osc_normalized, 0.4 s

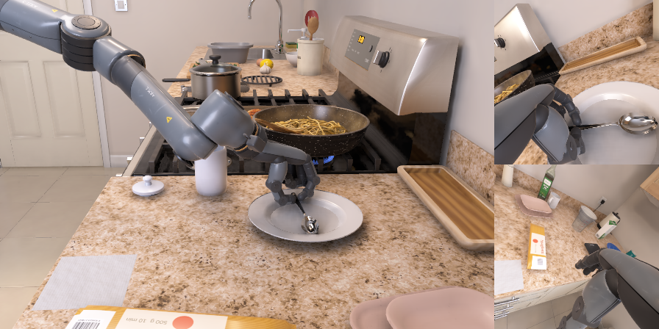R 627 -23 1154, 0 0 -100, 100 0 0, 96, tips 17 -13 122, 29 106 123, 6 107 125, -18 107 121. L 743 519 932, 22 9 -97, -23 -96 -14, 0, tips 17 -34 108, 24 -52 109, 6 -44 69, -13 -42 61. Camera 1201 -97 1302, -64 67 -36, 72 69 0

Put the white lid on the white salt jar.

[0.000, 0.000, 0.000, 0.000, 0.000, 0.000, -1.00, 0.000, 0.000, 0.000, 0.000, 0.000, 0.000, 0.000, 0.000, 0.000, 0.000, 0.000, 0.000, 0.000, 0.000, 0.000, 0.000, 0.000, 0.000, 0.68, -0.001, 0.068, 0.003, 0.008, -0.091, -0.001, 0.000, 0.000, 0.024, -0.001, 0.006, 0.023]
